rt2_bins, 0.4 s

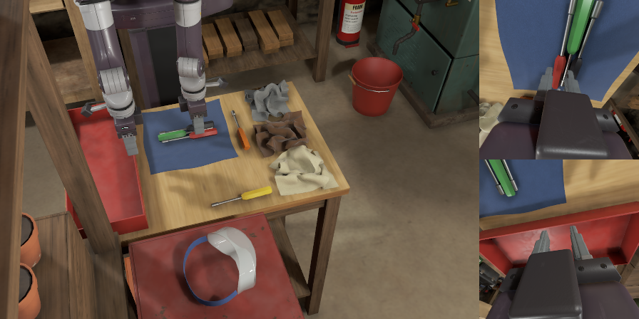R 480 -169 911, -1 0 -100, 100 1 -1, 43. L 391 29 847, 0 0 -100, -100 0 0, 27. Base. Camera 1479 -89 1874, -66 15 -74, 25 97 -3

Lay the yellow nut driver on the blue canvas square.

0 128 128 128 128 128 128 139 138 133 143 128 127 128 174 128 128 128
